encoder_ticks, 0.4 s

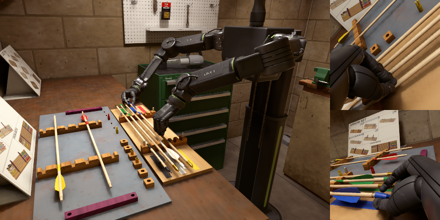R joints 77 56 -122 74 52 38 91, 584 -253 38, 15 87 -46, 97 -3 26, 5, tips 13 26 104, 13 52 105, 6 36 62, -8 34 55, -18 33 50. L joints 94 35 -117 97 48 -53 84, 586 135 47, 1 0 -100, -100 0 -1, 0, tips 13 -34 104, 21 -40 105, 5 -37 102, -8 -34 51, -18 -33 46. Torso joints 781. Base. Camera 917 848 445, -41 -84 -36, -90 43 1
2919,2681,665,2889,2634,2477,3086,5,13,26,104,13,52,105,6,36,62,-8,34,55,-18,33,50,3114,2447,718,3152,2597,1441,3001,0,13,-34,104,21,-40,105,5,-37,102,-8,-34,51,-18,-33,46,781,0,0,2048

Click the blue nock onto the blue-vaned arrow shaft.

2937,2690,650,2878,2612,2491,3120,5,13,27,104,13,52,105,6,36,63,-8,34,55,-18,33,50,3096,2440,712,3137,2587,1453,3004,0,13,-42,102,18,-35,103,5,-38,103,-8,-35,51,-18,-33,47,779,0,0,2048
